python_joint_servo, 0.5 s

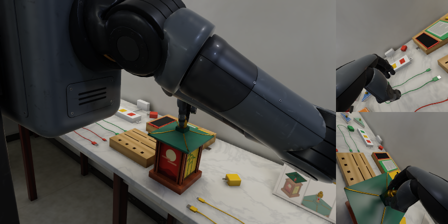R joints 22 63 -49 140 27 -69 53, 450 -111 227, 0 0 -100, 92 39 0, 18, tips 17 29 123, 25 63 124, 6 64 124, -13 42 57. L joints 32 97 -60 119 47 -34 60, 538 381 209, -1 0 -100, -100 0 1, 42, tips 16 -17 124, 26 -76 124, 6 -76 124, -13 -40 67. Torso joints 771. Base. Camera -208 -432 537, 81 47 -36, 53 -84 10
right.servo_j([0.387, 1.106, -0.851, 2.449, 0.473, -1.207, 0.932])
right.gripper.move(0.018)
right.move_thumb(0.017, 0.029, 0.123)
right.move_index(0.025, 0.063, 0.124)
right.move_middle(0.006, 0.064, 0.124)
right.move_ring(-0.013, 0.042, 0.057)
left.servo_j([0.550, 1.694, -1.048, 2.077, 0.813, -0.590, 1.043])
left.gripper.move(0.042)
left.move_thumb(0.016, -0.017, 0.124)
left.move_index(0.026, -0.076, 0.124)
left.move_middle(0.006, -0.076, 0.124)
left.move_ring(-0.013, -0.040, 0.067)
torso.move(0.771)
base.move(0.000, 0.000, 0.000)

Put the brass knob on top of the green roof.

right.servo_j([0.426, 0.738, -0.964, 2.340, 0.118, -1.878, 1.561])
right.gripper.move(0.003)
right.move_thumb(0.022, 0.067, 0.106)
right.move_index(0.023, 0.043, 0.117)
right.move_middle(0.006, 0.046, 0.115)
right.move_ring(-0.013, 0.041, 0.057)
left.servo_j([0.551, 1.694, -1.047, 2.081, 0.810, -0.594, 1.047])
left.move_middle(0.006, -0.077, 0.124)
base.move(0.000, 0.000, -0.001)
